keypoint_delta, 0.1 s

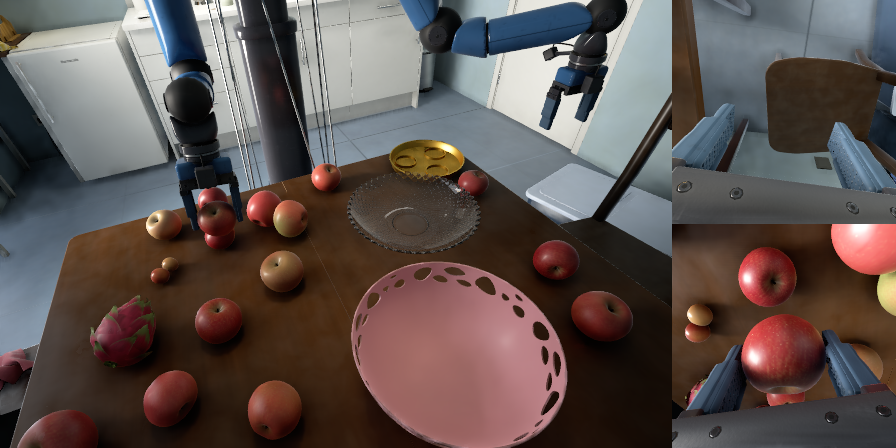R -264 438 543, 1 97 -25, 94 7 32, 74. L 531 407 822, 0 100 0, 96 0 29, 94. Base. Camera 544, -4 65 76, 100 6 0

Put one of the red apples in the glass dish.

R553497501505498495495500495 B500500500
